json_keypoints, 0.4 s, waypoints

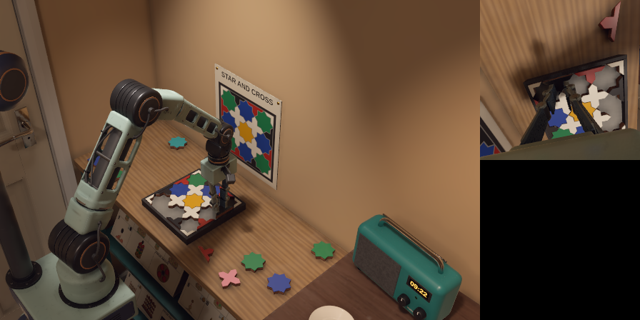R 516 69 50, 0 1 -100, -100 0 0, 19. Base. Camera -295 -927 1241, 52 58 -62, 75 -67 0
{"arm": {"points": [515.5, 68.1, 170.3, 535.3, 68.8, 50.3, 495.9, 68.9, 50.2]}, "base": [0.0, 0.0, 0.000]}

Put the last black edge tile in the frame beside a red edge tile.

{"arm": {"points": [514.9, 68.2, 162.4, 530.4, 68.9, 42.4, 499.9, 69.0, 42.3]}}
